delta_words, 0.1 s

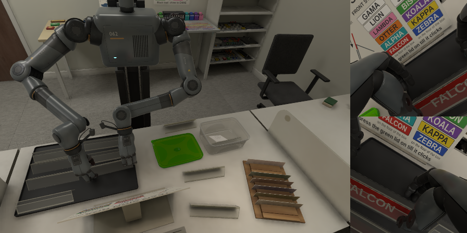R -319 779 462, 11 94 33, 31 28 -91, 41, tips 17 18 124, 26 76 125, 6 76 124, -13 40 67. L -172 748 496, -1 100 2, -33 -3 94, 58, tips 17 13 122, 25 -62 125, 6 -62 125, -14 -62 121. Base. Camera 814, 5 68 73, 100 -7 0

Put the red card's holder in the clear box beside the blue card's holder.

R right 0 close 10t500505500i500495500m500496500r500500500 L open 1t500502500i500501499m500500500r500500500 B500500500
